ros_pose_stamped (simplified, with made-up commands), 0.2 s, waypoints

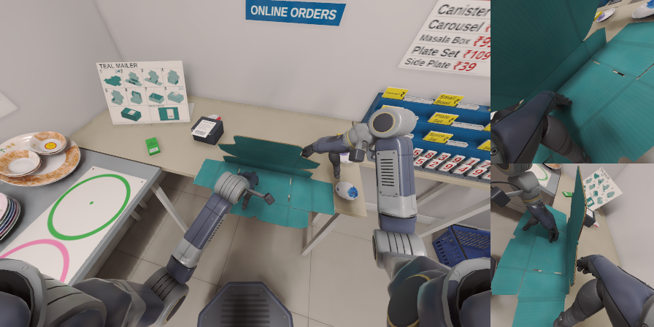R 479 -250 1005, -7 -8 -99, 64 76 -11, 96, tips 15 -12 123, 21 107 123, 4 106 126, -13 107 122, -28 103 103. L 461 -20 863, 1 0 -100, -92 38 -1, 96, tips 15 13 123, 21 -104 125, 4 -119 123, -13 -107 122, -28 -104 102. Base. Head 0 50. Camera 107 -1 1470, 64 0 -77, 0 -100 0
right_pose: {position: {x: 0.4791, y: -0.2496, z: 1.0050}, orientation: {x: -0.344, y: -0.938, z: 0.051, w: 0.017}}
right_gripper: {position: 0.0960}
right_thumb: {thumb_x: 0.0148, thumb_y: -0.0120, thumb_z: 0.1230}
right_index: {index_x: 0.0210, index_y: 0.1073, index_z: 0.1233}
right_middle: {middle_x: 0.0036, middle_y: 0.1064, middle_z: 0.1256}
right_ring: {ring_x: -0.0126, ring_y: 0.1073, ring_z: 0.1220}
right_little: {little_x: -0.0279, little_y: 0.1033, little_z: 0.1028}
left_pose: {position: {x: 0.4614, y: -0.0204, z: 0.8629}, orientation: {x: -0.555, y: 0.832, z: -0.001, w: 0.006}}
left_gripper: {position: 0.0960}
left_thumb: {thumb_x: 0.0150, thumb_y: 0.0128, thumb_z: 0.1228}
left_index: {index_x: 0.0207, index_y: -0.1042, index_z: 0.1247}
left_middle: {middle_x: 0.0037, middle_y: -0.1188, middle_z: 0.1229}
left_ring: {ring_x: -0.0125, ring_y: -0.1069, ring_z: 0.1215}
left_little: {little_x: -0.0281, little_y: -0.1044, little_z: 0.1022}
base: {forward: 0.0000, left: 0.0000, turn_left: 0.000}
head: {pan: -0.002, tilt: 0.874}

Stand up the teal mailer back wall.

right_pose: {position: {x: 0.4903, y: -0.2436, z: 0.9772}, orientation: {x: -0.307, y: -0.950, z: 0.051, w: 0.016}}
right_thumb: {thumb_x: 0.0148, thumb_y: -0.0123, thumb_z: 0.1234}
right_index: {index_x: 0.0220, index_y: 0.1023, index_z: 0.1253}
right_middle: {middle_x: 0.0036, middle_y: 0.1067, middle_z: 0.1255}
right_ring: {ring_x: -0.0125, ring_y: 0.1073, ring_z: 0.1220}
right_little: {little_x: -0.0280, little_y: 0.1040, little_z: 0.1021}
left_pose: {position: {x: 0.4566, y: -0.0175, z: 0.8463}, orientation: {x: -0.556, y: 0.830, z: 0.029, w: -0.015}}
left_gripper: {position: 0.0922}
left_thumb: {thumb_x: 0.0153, thumb_y: 0.0116, thumb_z: 0.1234}
left_index: {index_x: 0.0211, index_y: -0.1057, index_z: 0.1242}
left_middle: {middle_x: 0.0037, middle_y: -0.0918, middle_z: 0.1269}
base: {forward: -0.0001, left: 0.0001, turn_left: 0.000}
